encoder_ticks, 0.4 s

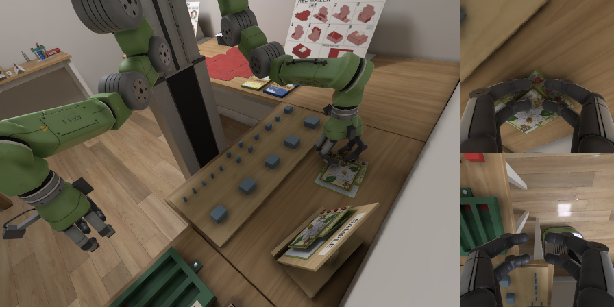R joints 56 -27 96 41 123 146 -115, 300 -515 910, 0 4 -100, -100 -1 0, 22, tips 18 -19 131, 18 19 130, -18 19 131, -18 -19 130. L joints -15 9 41 54 45 -123 -70, 566 63 808, 7 -5 -100, 61 79 0, 17, tips 19 17 131, 18 -16 131, -18 -16 131, -18 16 130. Torso joints 682. Base. Camera 731 -429 1312, -60 43 -67, 70 69 -18
2688,1738,3140,2519,3444,3708,744,22,18,-19,131,18,19,130,-18,19,131,-18,-19,130,1883,2147,2520,2659,2555,647,1251,17,19,17,131,18,-16,131,-18,-16,131,-18,16,130,682,0,0,2048

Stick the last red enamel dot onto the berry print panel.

2688,1739,3140,2519,3444,3708,744,22,18,-20,131,18,19,130,-18,19,130,-18,-19,130,1886,2138,2526,2669,2559,650,1247,17,19,17,131,18,-16,131,-18,-16,131,-18,16,131,682,0,0,2048
